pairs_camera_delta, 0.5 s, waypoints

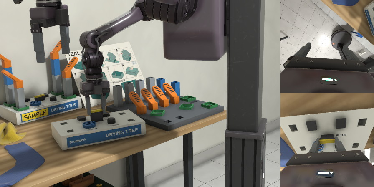R -176 70 1725, 4 97 22, 92 -12 38, 49. L -225 -104 1120, 5 96 26, 36 -26 90, 110. Base. Camera 616, -4 -96 -26

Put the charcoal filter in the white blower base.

R: position x=+0 y=+5 z=-1 rotation rx=+2.6 ry=+0.0 rz=-0.4 grip=-10 | L: position x=+0 y=-1 z=+1 rotation rx=+0.0 ry=+0.0 rz=+0.1 | base forward=+0 left=+0 turn_left=+0.0
